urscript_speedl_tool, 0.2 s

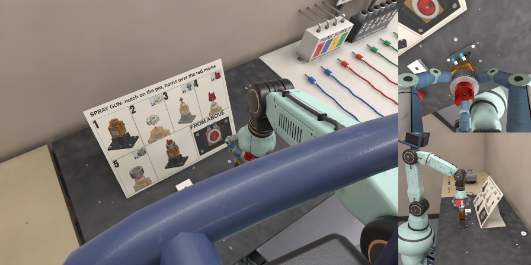R 154 632 352, 0 100 0, 89 0 -47, 48, tips 0 -33 135, 27 15 133, -27 16 133. Camera 772, 2 82 57, 100 -2 0

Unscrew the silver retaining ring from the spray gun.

speedl(in_tool([0.000, 0.000, 0.000, 0.00, 0.00, 0.00]), a=5)
rq_move(171)
set_thumb([0.000, 0.019, -0.006])
set_index([0.020, 0.011, 0.001])
set_middle([-0.021, 0.008, 0.002])
